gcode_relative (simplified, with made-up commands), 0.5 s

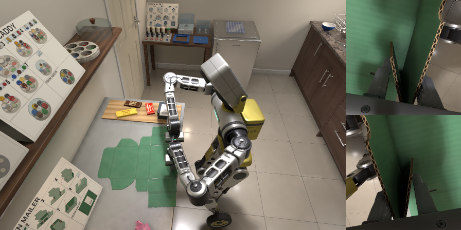R 336 -28 39, 0 0 -100, 100 -6 0, 27. L 346 133 38, 0 -1 -100, -100 5 0, 33. Base. Camera 416 799 1156, -6 -70 -71, -100 9 0

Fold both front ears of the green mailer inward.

T1 G91 G1 X16.3 Y-11.2 Z74.8 A0.1 B0.3 C-0.1 S83.7
T2 G91 G1 X17.3 Y9.3 Z75.1 A0.2 B0.4 C0.0 S84.4
